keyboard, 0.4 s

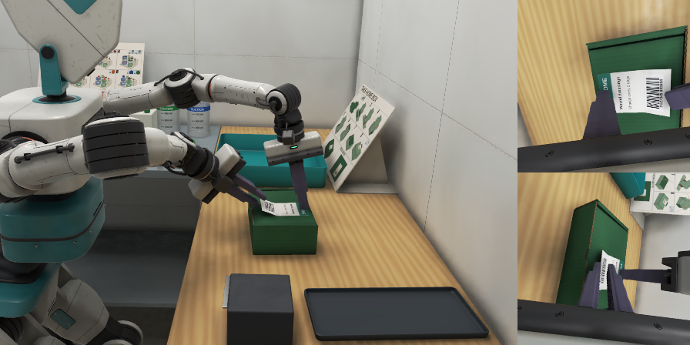R 10 459 1123, 65 59 48, 65 -76 5, 12. L 122 474 1137, 23 97 1, -97 23 -7, 0. Camera 564, 1 33 94, 100 -3 0

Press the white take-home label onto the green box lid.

R> a34 f23 w3 j5 x12
